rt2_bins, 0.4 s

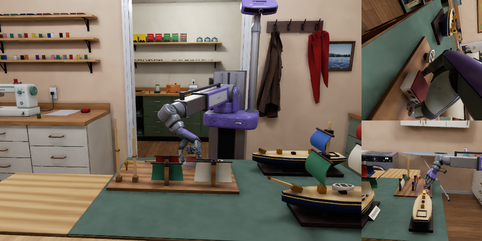R 747 -6 35, 48 14 -87, -28 96 0, 34, tips 15 11 122, 15 85 123, 6 37 87, -9 32 78, -19 32 70. Base. Camera 1688 287 406, -92 -33 -20, -34 94 0

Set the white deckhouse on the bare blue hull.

0 128 128 128 128 128 128 195 128 135 128 128 120 128 128 128 128 128 128 128 128 128 128 128 128 128
